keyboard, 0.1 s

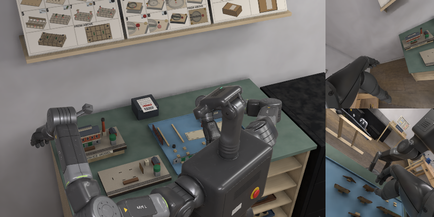R 260 1373 1515, 3 100 -6, 35 -7 -94, 14, tips 15 32 125, 24 61 126, 7 61 126, -10 41 66, -21 39 59. L -334 953 1034, 0 100 0, 71 0 -71, 96, tips 15 12 123, 21 -106 124, 4 -106 125, -13 -107 122, -28 -104 102. Base. Camera 1454, 1 60 80, 100 -1 0

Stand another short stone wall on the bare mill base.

R> d1 f2
